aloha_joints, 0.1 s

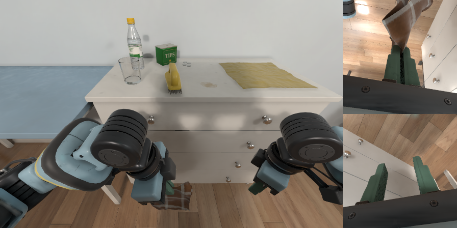R joints 105 59 -66 132 83 -99 24, 421 -248 712, 1 1 -100, -71 70 0, 40. L joints 98 20 -58 127 75 -103 1, 393 6 750, -1 -34 -94, 100 -5 1, 3. Torso joints 202. Base. Head 0 40. Camera 262 0 1107, 77 0 -64, 0 -100 0
[1.717, 0.346, -1.007, 2.210, 1.314, -1.793, 0.014, 0.02, 1.837, 1.035, -1.156, 2.299, 1.444, -1.730, 0.417, 0.37, 0.202, 0.000, 0.000, 0.000, 0.001, 0.698]

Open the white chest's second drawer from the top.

[1.772, 0.431, -1.005, 2.228, 1.374, -1.745, 0.128, 0.00, 1.773, 1.124, -1.144, 2.299, 1.327, -1.588, 0.416, 0.42, 0.202, 0.000, 0.000, 0.000, 0.000, 0.698]
